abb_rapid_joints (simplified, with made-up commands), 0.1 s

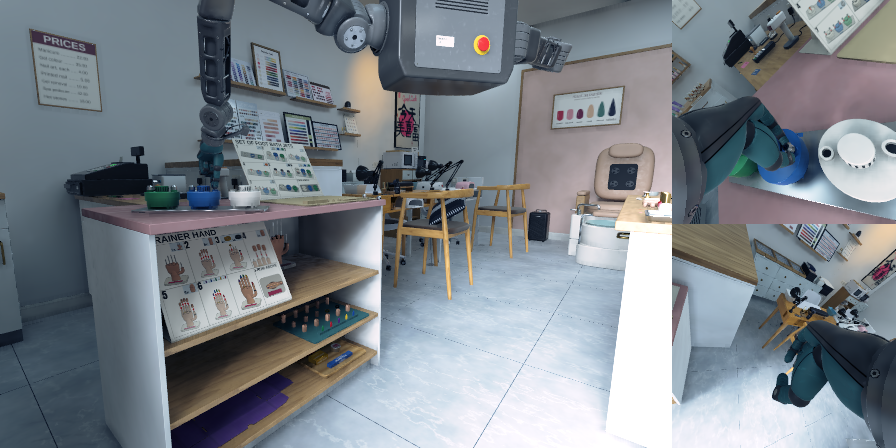R joints 98 70 -75 110 76 -81 40, 544 -333 1260, 1 0 -100, 100 -1 1, 11, tips 17 29 107, 17 65 108, 7 44 74, -10 40 66. L joints 47 116 -106 112 -28 -10 126, 239 629 884, 1 3 -100, -94 -33 -2, 6, tips 15 -31 125, 16 -60 126, 7 -44 65, -10 -42 58. Torso joints 428. Base. Camera -900 531 916, 96 -25 -15, -25 -97 0
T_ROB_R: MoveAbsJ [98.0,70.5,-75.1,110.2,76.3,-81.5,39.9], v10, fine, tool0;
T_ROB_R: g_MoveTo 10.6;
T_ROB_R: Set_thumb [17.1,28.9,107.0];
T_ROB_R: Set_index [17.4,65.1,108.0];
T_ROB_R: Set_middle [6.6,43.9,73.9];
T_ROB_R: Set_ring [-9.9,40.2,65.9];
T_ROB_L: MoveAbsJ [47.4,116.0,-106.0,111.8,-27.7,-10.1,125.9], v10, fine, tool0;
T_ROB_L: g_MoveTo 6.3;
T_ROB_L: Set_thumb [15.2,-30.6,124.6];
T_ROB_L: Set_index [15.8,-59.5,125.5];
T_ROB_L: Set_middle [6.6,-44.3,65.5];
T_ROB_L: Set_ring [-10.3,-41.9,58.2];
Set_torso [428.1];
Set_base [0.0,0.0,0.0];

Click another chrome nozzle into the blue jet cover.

T_ROB_R: g_MoveTo 10.8;
T_ROB_R: Set_thumb [17.2,28.3,106.8];
T_ROB_R: Set_index [17.9,64.9,108.2];
T_ROB_R: Set_middle [6.5,43.5,73.5];
T_ROB_R: Set_ring [-9.9,40.3,65.3];
T_ROB_L: MoveAbsJ [47.8,115.9,-106.4,111.6,-27.9,-10.1,126.0], v20, fine, tool0;
T_ROB_L: g_MoveTo 0.0;
T_ROB_L: Set_thumb [15.9,-36.1,123.4];
T_ROB_L: Set_index [16.0,-54.0,124.4];
T_ROB_L: Set_middle [6.6,-44.3,65.7];
T_ROB_L: Set_ring [-9.8,-42.2,57.8];
